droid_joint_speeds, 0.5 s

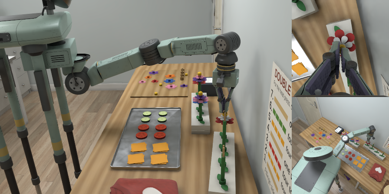R joints 5 109 92 48 75 101 69, 792 -336 980, 0 0 -100, 82 -57 0, 2. Torso joints 615. Base. Camera 417 -1302 1479, 8 91 -40, 99 -11 -7

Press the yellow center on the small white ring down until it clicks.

[-0.01, -0.02, 0.00, 0.03, 0.00, -0.02, -0.01, 1.00, 0.000, 0.000, 0.000, 0.000]
